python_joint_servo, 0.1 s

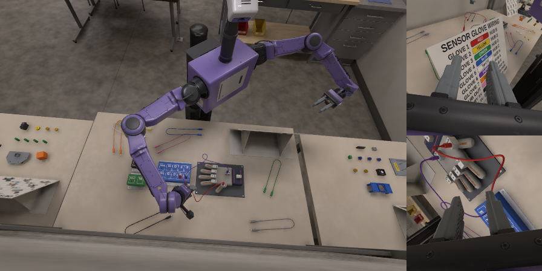R joints 53 95 115 89 96 102 -52, 399 -480 1010, -2 57 -82, 16 -81 -57, 34. L joints 122 57 25 68 54 -120 102, 498 344 1122, -15 -96 -24, -99 15 0, 38. Torso joints 823. Base. Camera 553 -604 1960, -33 34 -88, 63 77 6
right.servo_j([0.927, 1.655, 2.010, 1.552, 1.673, 1.787, -0.909])
right.gripper.move(0.034)
left.servo_j([2.126, 1.001, 0.437, 1.189, 0.942, -2.097, 1.779])
left.gripper.move(0.038)
torso.move(0.823)
base.move(0.000, 0.000, 0.000)

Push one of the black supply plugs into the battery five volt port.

right.servo_j([0.815, 1.735, 1.991, 1.407, 1.862, 1.710, -1.416])
left.servo_j([2.126, 1.000, 0.437, 1.188, 0.942, -2.097, 1.780])
